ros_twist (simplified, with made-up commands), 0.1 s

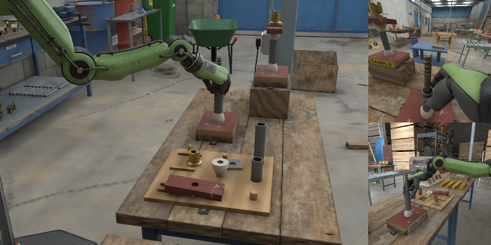R 677 -130 135, 29 42 -86, 84 -55 1, 13, tips 16 27 124, 15 65 125, 7 45 62, -10 43 56. Base. Camera 194 -1274 530, 28 88 -38, 95 -31 -1

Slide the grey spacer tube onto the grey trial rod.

twist: {linear: {x: 0.000, y: 0.000, z: 0.000}, angular: {x: 0.00, y: 0.00, z: 0.00}}
gripper: {position: 0.015}
thumb: {thumb_x: 0.001, thumb_y: -0.014, thumb_z: 0.001}
index: {index_x: -0.001, index_y: 0.017, index_z: 0.001}
middle: {middle_x: 0.000, middle_y: 0.000, middle_z: 0.000}
ring: {ring_x: 0.000, ring_y: 0.000, ring_z: 0.000}
cmd_vel: {linear: {x: 0.000, y: 0.000}, angular: {z: 0.00}}
